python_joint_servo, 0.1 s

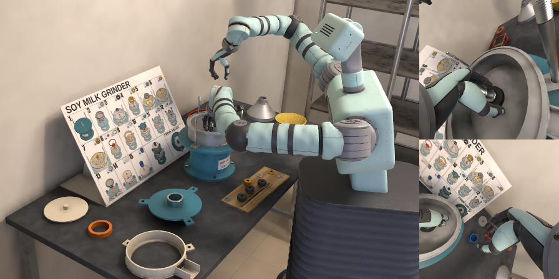R joints 120 82 -84 110 -128 111 -141, 523 -271 335, -20 3 -98, 89 -42 -20, 30, tips 13 18 104, 18 60 105, 3 61 105. L joints 97 19 -71 77 88 -65 40, 534 -162 158, -2 0 -100, -51 86 1, 50, tips 13 -8 105, 18 -70 106, 3 -70 105. Torso joints 154. Base. Camera 362 1472 978, 10 -88 -46, -99 -13 5
right.servo_j([2.094, 1.437, -1.460, 1.911, -2.227, 1.943, -2.456])
right.gripper.move(0.030)
right.move_thumb(0.013, 0.018, 0.104)
right.move_index(0.018, 0.060, 0.105)
right.move_middle(0.003, 0.061, 0.105)
left.servo_j([1.692, 0.330, -1.234, 1.350, 1.541, -1.139, 0.696])
left.gripper.move(0.050)
left.move_thumb(0.013, -0.008, 0.105)
left.move_index(0.018, -0.070, 0.106)
left.move_middle(0.003, -0.070, 0.105)
torso.move(0.154)
base.move(0.000, 0.000, 0.000)

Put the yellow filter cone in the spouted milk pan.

right.move_index(0.018, 0.061, 0.105)
left.gripper.move(0.055)
left.move_thumb(0.013, -0.005, 0.105)
left.move_index(0.018, -0.073, 0.106)
left.move_middle(0.003, -0.073, 0.105)
